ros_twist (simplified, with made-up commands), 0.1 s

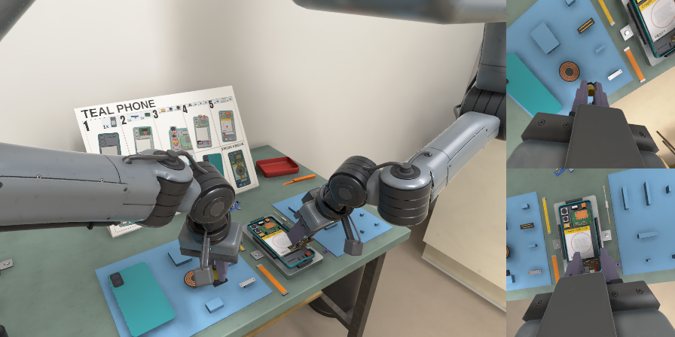R 187 -54 57, 50 0 -87, 0 -100 0, 35. L 190 152 58, 18 -18 -97, -71 -70 0, 14. Base. Camera -221 378 521, 71 -52 -47, -57 -82 4

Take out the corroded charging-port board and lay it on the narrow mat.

right_twist: {linear: {x: 0.026, y: -0.196, z: -0.002}, angular: {x: 0.00, y: 0.00, z: 0.00}}
right_gripper: {position: 0.030}
left_twist: {linear: {x: 0.000, y: 0.000, z: 0.000}, angular: {x: 0.00, y: 0.00, z: 0.00}}
left_gripper: {position: 0.000}
cmd_vel: {linear: {x: 0.000, y: 0.000}, angular: {z: 0.00}}
